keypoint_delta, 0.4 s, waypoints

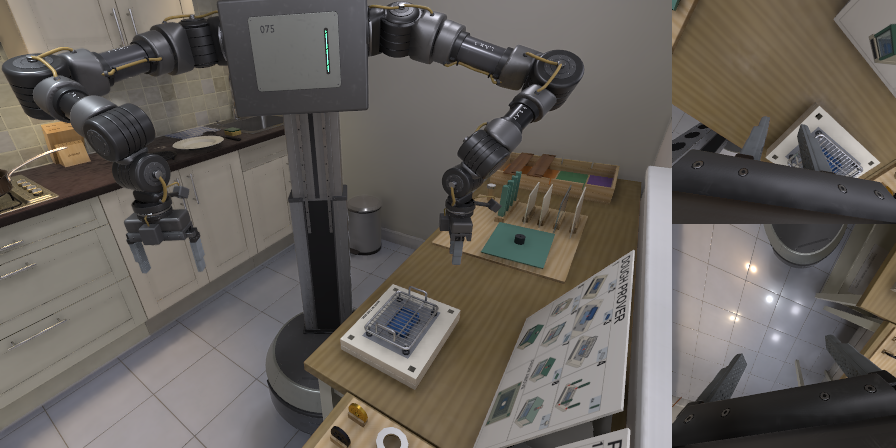R -369 410 623, 0 100 0, 100 0 -3, 110. L 280 520 777, 1 100 0, -16 0 -99, 40. Base. Camera 1413, -3 47 88, 100 6 0

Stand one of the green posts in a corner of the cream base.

R500500500 L604484621515500500480500501 B500500500
